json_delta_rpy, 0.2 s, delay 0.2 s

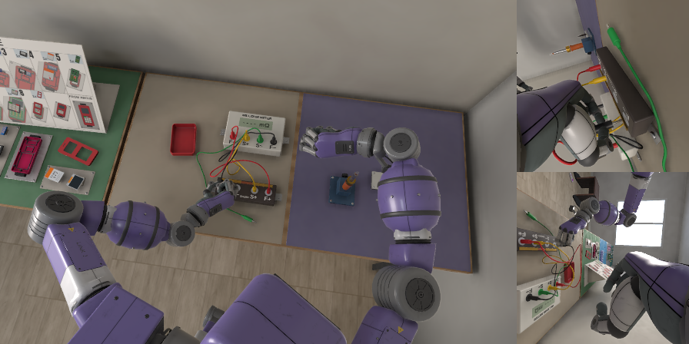R 645 64 286, 46 67 -59, -78 61 8, 10, tips 18 29 106, 17 65 108, 6 43 74, -10 40 66. L 488 255 66, 82 44 -36, -48 88 -2, 1, tips 19 -34 106, 19 -55 108, 6 -45 63, -10 -43 56. Base. Camera 247 15 1068, 29 15 -94, 46 -89 1

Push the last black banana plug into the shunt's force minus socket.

{"left": {"position": {"x": 0.1, "y": 0.2, "z": -3.6}}}
